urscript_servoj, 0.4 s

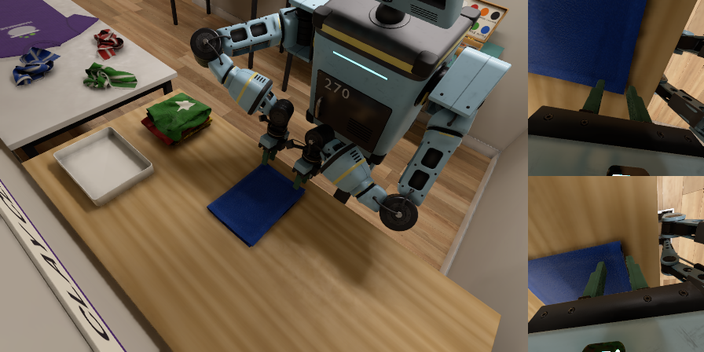R joints 96 35 -125 136 -135 73 23, 267 -151 51, 15 0 -99, -99 -1 -15, 34. L joints 56 15 -84 120 35 -106 4, 266 4 51, 15 -1 -99, -99 1 -15, 38. Torso joints 483. Base. Camera 856 271 844, -51 -37 -78, -68 73 10
servoj([1.6761, 0.6148, -2.1797, 2.3770, -2.3555, 1.2706, 0.3938]) # right
rq_move(175) # right
servoj([0.9806, 0.2548, -1.4645, 2.1005, 0.6126, -1.8481, 0.0651]) # left
rq_move(168) # left
set_torso([0.483])
set_base([0.000, 0.000, 0.0000])

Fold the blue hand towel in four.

servoj([1.6314, 0.5914, -2.2043, 2.3206, -2.3865, 1.2403, 0.3961]) # right
servoj([0.9556, 0.2647, -1.4822, 2.0491, 0.6016, -1.7923, 0.0430]) # left
set_torso([0.484])
